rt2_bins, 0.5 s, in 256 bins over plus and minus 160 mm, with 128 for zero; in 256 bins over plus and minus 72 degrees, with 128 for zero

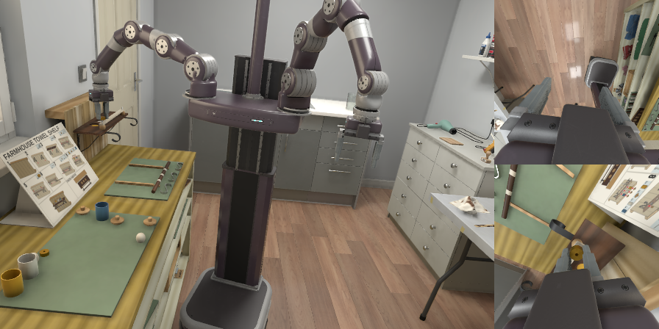R -33 -700 279, 0 1 -100, 84 -54 0, 26. L 337 414 405, 0 0 -100, 0 -100 0, 94. Base. Camera 1365 313 739, -91 -20 -37, -25 96 10

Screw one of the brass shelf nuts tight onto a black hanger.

0 126 124 122 128 128 128 255 128 128 128 128 128 128 0 128 128 128
